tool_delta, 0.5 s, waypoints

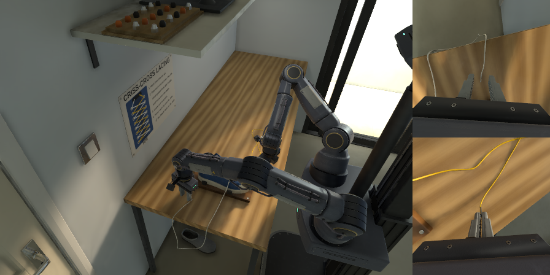R 314 997 954, 10 96 26, 74 -25 62, 2. L -86 970 740, 0 100 0, -77 0 63, 30. Base. Camera 1047, 0 65 76, 100 0 0

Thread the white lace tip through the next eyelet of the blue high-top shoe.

R456469504499501503501 L500500500 B500500500
